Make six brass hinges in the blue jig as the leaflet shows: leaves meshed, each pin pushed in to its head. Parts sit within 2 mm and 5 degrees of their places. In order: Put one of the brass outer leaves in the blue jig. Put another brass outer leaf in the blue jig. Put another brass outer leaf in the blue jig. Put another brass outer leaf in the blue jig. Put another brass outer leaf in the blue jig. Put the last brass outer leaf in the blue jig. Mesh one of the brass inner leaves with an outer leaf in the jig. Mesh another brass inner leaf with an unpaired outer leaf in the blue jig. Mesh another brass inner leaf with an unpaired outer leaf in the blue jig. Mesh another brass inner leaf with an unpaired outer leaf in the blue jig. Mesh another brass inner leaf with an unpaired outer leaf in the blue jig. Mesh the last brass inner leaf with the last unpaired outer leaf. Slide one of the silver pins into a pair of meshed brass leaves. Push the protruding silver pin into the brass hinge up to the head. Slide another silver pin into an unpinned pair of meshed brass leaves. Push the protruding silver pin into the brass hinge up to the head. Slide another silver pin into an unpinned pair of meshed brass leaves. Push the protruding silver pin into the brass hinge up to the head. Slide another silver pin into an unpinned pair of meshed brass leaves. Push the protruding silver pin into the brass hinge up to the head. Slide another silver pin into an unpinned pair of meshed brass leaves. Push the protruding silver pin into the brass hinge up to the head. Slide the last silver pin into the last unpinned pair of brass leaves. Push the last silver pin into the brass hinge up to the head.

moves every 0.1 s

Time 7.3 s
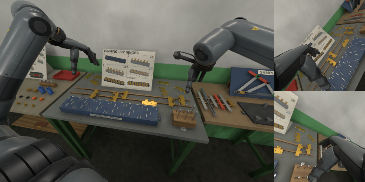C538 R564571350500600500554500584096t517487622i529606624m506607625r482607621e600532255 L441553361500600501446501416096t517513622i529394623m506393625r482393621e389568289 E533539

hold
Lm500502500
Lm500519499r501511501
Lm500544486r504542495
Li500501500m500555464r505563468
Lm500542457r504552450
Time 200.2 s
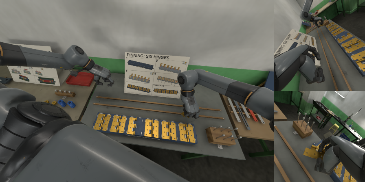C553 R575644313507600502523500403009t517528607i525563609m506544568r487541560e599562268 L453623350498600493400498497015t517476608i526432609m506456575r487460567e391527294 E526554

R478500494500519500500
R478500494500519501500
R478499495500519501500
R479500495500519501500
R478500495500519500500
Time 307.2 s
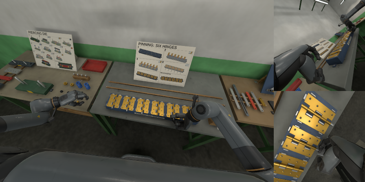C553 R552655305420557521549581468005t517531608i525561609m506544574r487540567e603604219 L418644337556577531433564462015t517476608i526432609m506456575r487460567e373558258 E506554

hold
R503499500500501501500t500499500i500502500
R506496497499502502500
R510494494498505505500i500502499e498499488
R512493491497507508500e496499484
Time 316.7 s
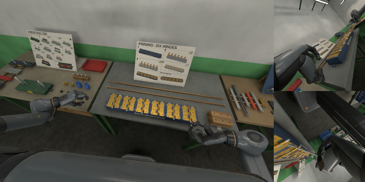C553 R566635290433506574441555442000t517535608i524553609m506545564r487542557e584604189 L418644336556577531433564462015t517476608i526432609m506456575r487460567e374558258 E506554

R469510492506488487500
R470510493506488486500
R471510494506488486500
R472510494506488487500
R473511495506488487500
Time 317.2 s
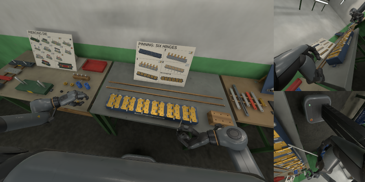C553 R550641286421517559470574439000t517535608i524553609m506545564r487542557e586602187 L418644336556577531433564462015t517476608i526432609m506456575r487460567e374558258 E506554

R475511495506488487500e503501503
R476511496506489487500
R477511497506489487500
R479511498506488486500
R481511499506488486500
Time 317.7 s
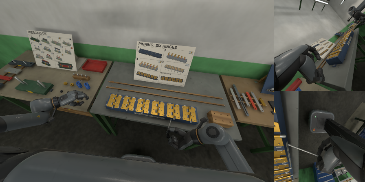C553 R537647284415531543503584445000t517535608i524553609m506545564r487542557e589602190 L418644336556577531433564462015t517476608i526432609m506456575r487460567e374558258 E506554

R483511499506488487500
R485511499506488487500
R487511500506489487500
R489510501506489487500e505505515
R491509502506488487500e504506516
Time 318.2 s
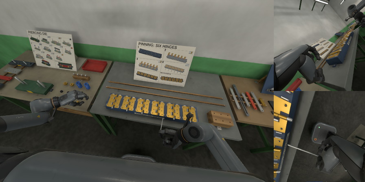C553 R530654284417548529534585459000t517535608i524553609m506545564r487542557e593604197 L418644336556577531433564462015t517476608i526432609m506456575r487460567e373558258 E506554

R491509504506489488500
R492508505505491489500
R494505505503494493500
R496503504501497496500
hold
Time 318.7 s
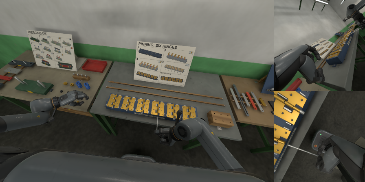C553 R527657286421557522550581470000t517535608i524553609m506545564r487542557e594607205 L418644336556577531433564462015t517476608i526432609m506456575r487460567e373558258 E506554

hold
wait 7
R500501500
R500502500
R500503500
R500502501
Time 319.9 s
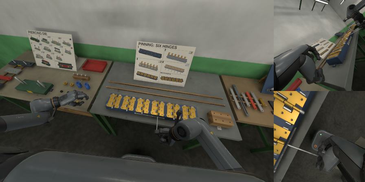C553 R527658286421557523550581469000t517535608i524553609m506545564r487542557e594607205 L418644336556577531433564462015t517476608i526432609m506456575r487460567e373558258 E506554

R500501502
R500500503
R501500503
R501500503
R501500503
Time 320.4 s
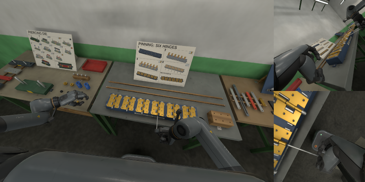C553 R527659287421557523550581469000t517535608i524553609m506545564r487542557e594607207 L418644336556577531433564462015t517476608i526432609m506456575r487460567e373558258 E506554

R500500502
R500500502
R500500502
R501500503
R501500503
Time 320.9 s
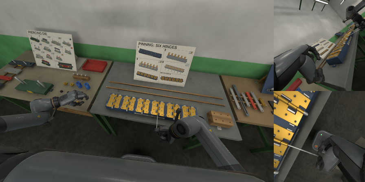C553 R527659289421557523550581469000t517535608i524553609m506545564r487542557e594608208 L418644336556577531433564462015t517476608i526432609m506456575r487460567e373558258 E506554

R501500503
hold
hold
hold
R500500503
R501499507
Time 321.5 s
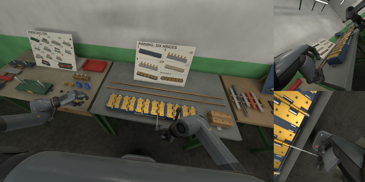C553 R527659290421557523550581469000t517535608i524553609m506545564r487542557e594608209 L418644336556577531433564462015t517476608i526432609m506456575r487460567e373558258 E506554

R502499513
R503499518
R504499521499500500500t503507497r500501500e496507517
R504499522
R504499523499501500500
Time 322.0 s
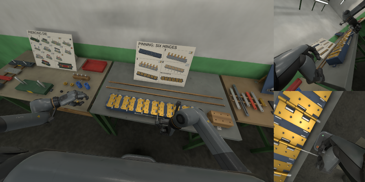C553 R529658298421557522550581469000t517535608i524553609m506545564r486543556e593611217 L418644336556577531433564462015t517476608i526432609m506456575r487460567e373558258 E506554

R504499522
R504499522
R504499520
R503499515499501500500
R501500509e496503507
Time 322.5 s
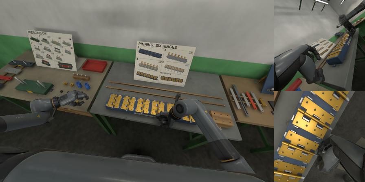C553 R531658310421558522550580467000t517535608i524553609m506545564r486543557e592612227 L418644336556577531433564462015t517476608i526432609m506456575r487460567e373558258 E506554

R500500504
hold
hold
Rt501503499i500496498
Rt500501500i500499500
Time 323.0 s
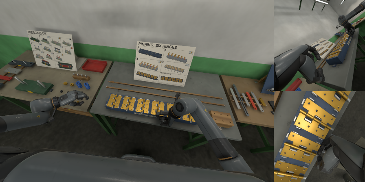C553 R531658311422558523549580466000t517535608i524553609m506545564r486543557e591613228 L418644336556577531433564462015t517476608i526432609m506456575r487460567e373558258 E506554

Rt500499500i500501500
Rt500498500i500502500
Rt500497500i500503500
Rt500497500i500503500
Rt500497500i501506500m500499504r500499504
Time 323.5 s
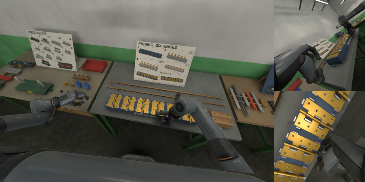C553 R531658311422558523549580466003t517532608i525557610m506545564r486543557e591613228 L418644336556577531433564462015t517476608i526432609m506456575r487460567e374558258 E506554

Rt500499500m500500506r500498506
Ri500504499m500500506r500497507
Rm500500506r500499506
R500500497m500499505
R499500491m500499504r500500502
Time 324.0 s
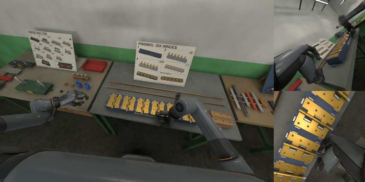C553 R531658311422558523549580466005t517531608i525561609m506544572r487541565e591613227 L418644336556577531433564462015t517476608i526432609m506456575r487460567e373558258 E506554

R496498489r500500501
R492495492
R492494498r500500501
R493495503
R496496507
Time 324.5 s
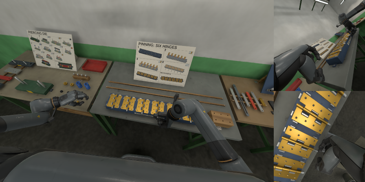C553 R528656308422558523549580466005t517531608i525561609m506543574r487540567e591613227 L418644336556577531433564462015t517476608i526432609m506456575r487460567e374558258 E506554

R499498508
R501499506
R501500504
R501500503
hold
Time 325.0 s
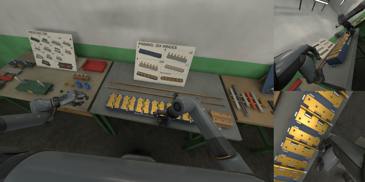C553 R528655311422558522549580466005t517531608i525562609m506543574r487540567e591613229 L418644337556577531433564462015t517476608i526432609m506456575r487460567e374558258 E506554

Ri500499500
hold
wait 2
R500499499t500494500i501506500
R500496496t500489500i501513500
R501491490t500485501i502521500e501499491
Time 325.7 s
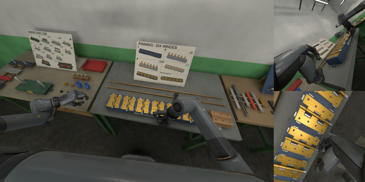C553 R528655310422558523549580466013t517526608i526567609m506543574r487540567e591613228 L418644336556577531433564462015t517476608i526432609m506456575r487460567e374558258 E506554

R503484485t500485507i501519508e503497488
R508472485t500484513i501513514e508495490
R513462488t500488512e511493495
R516459491t500493507i500502506e514491500
R516459493i500501502e523483506
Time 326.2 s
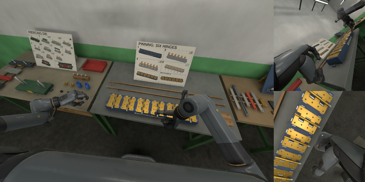C553 R533639303422558523549580466044t517505621i527588623m506543574r487540567e596610224 L418644336556577531433564462015t517476608i526432609m506456575r487460567e374558258 E506554

R512469496t500499501e527479509
R508480497e522481508
R503490498e512490504
hold
hold
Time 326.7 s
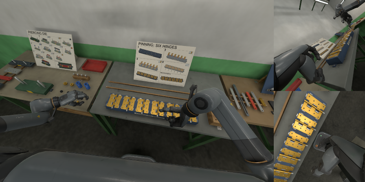C553 R536629302422558523549580466046t517504622i527589624m506543574r487540567e605603227 L418644336556577531433564462015t517476608i526432609m506456575r487460567e373558258 E506554

L500500500
hold
hold
hold
hold
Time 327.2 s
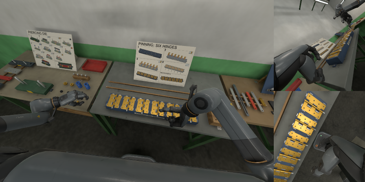C553 R536629302421558523549580466046t517504622i527589624m506543574r487540567e605603227 L418644336556577531433564462015t517476608i526432609m506456575r487460567e373558258 E506554

hold
hold
hold
hold
hold
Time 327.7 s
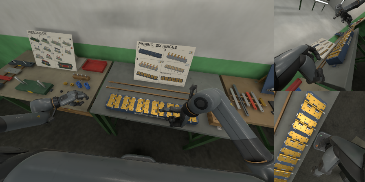C553 R536629302421558523549580466046t517504622i527589624m506543574r487540567e605603227 L418644336556577531433564462015t517476608i526432609m506456575r487460567e373558258 E506554

done
